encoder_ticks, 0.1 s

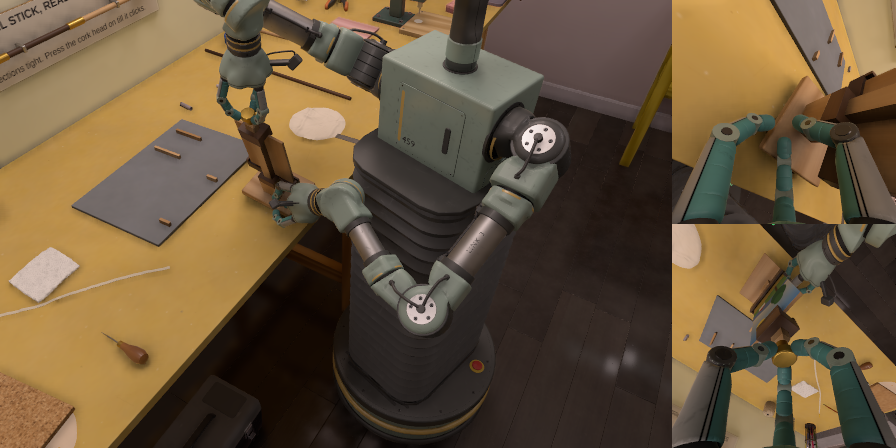R joints 127 44 -91 111 -115 146 166, 370 -240 326, -4 -15 -99, 90 43 -10, 22, tips 0 -17 144, 16 9 146, -19 12 147. L joints 56 6 -83 118 -158 66 5, 319 -238 43, 7 -82 -57, 5 -56 82, 23, tips 0 20 147, 17 -11 147, -17 -9 146. Torso joints 386. Base. Camera 862 523 921, -48 -51 -71, -72 69 0
3494,2548,1017,3311,742,3714,3940,22,0,-17,144,16,9,146,-19,12,147,2681,2112,1108,3390,253,2794,2110,23,0,20,147,17,-11,147,-17,-9,146,386,0,0,2048

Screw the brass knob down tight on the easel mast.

3492,2550,1024,3315,736,3709,3956,20,2,7,131,-23,-4,117,15,-18,111,2675,2110,1103,3383,245,2792,2109,34,0,19,147,18,-10,147,-25,-26,150,386,0,0,2048
